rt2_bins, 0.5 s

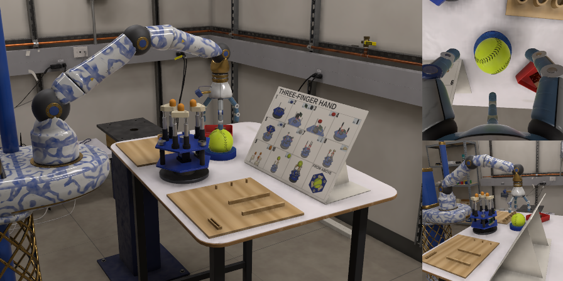R 659 38 136, -1 0 -100, 44 90 -1, 125, tips 0 -71 147, 61 35 147, -61 35 147. Base. Camera -172 -1566 650, 42 85 -31, 89 -45 -1

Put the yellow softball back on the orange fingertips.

0 129 128 108 128 128 128 30 128 128 128 128 128 128 128 128 128 128 128 128
